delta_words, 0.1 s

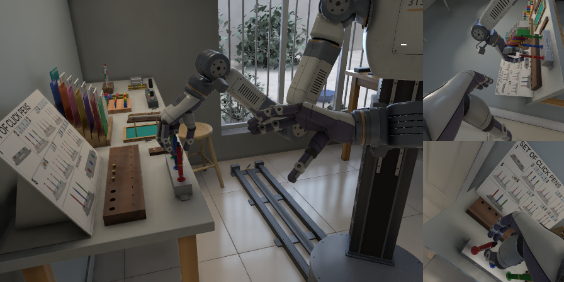R -96 324 728, 0 100 1, -94 0 -35, 23, tips 15 28 124, 23 66 125, 7 66 125, -10 41 66, -21 39 59. L 105 245 519, -83 52 -19, 47 49 -74, 96, tips 15 12 123, 21 -106 124, 4 -106 125, -13 -107 122, -28 -104 102. Base. Camera 453, -1 39 92, 100 4 0

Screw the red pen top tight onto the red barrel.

R left 1 up 1 away 1 ccw 29 open 1t500500500i500501500m500500500r500500500l501500501 L right 0 B500500500
